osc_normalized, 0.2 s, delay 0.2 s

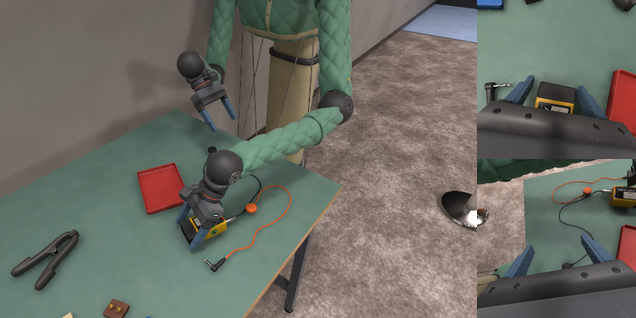R 662 271 150, -3 65 -76, 99 11 5, 92. L 975 451 28, 54 -16 -82, -28 -96 0, 84. Camera 1228 880 662, -56 -54 -63, -69 72 0

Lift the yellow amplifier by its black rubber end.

[0.000, -0.001, 0.000, 0.000, 0.000, 0.000, -0.67, -0.003, -0.001, -0.002, 0.000, 0.000, 0.000, 0.20]
